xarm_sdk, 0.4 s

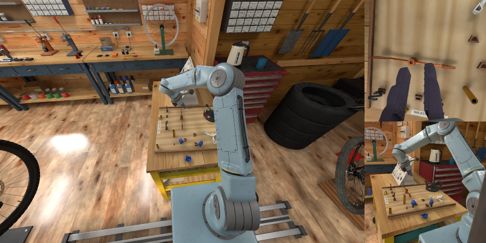R 617 93 190, 14 -48 -87, -97 -26 -1, 20. Base. Camera 19 175 709, 67 -8 -74, -11 -99 0
arm.set_servo_cartesian([617.1, 92.8, 190.4, -179.4, -30.0, -75.5])
arm.set_gripper_position(236)
base.move(0.0, 0.0, 0.0)

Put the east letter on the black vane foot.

arm.set_servo_cartesian([610.5, 127.4, 174.2, -179.2, -27.6, -90.7])
base.move(0.0, 0.5, 0.0)
